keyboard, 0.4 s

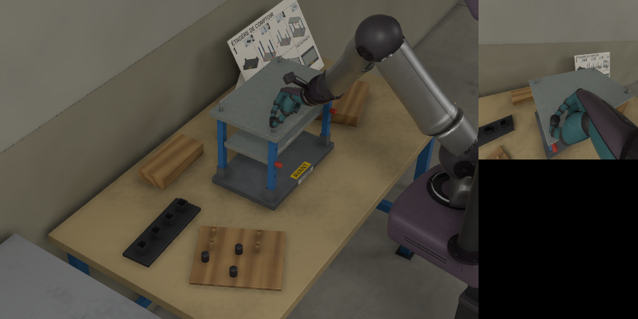R 95 1245 1694, -49 87 -10, -21 0 98, 8, tips 16 31 125, 15 63 125, 7 44 68, -10 41 60, -22 40 55. Base. Camera 1564, 0 63 77, 100 0 0

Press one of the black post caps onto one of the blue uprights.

> f9 x8 thumb -2 0 0
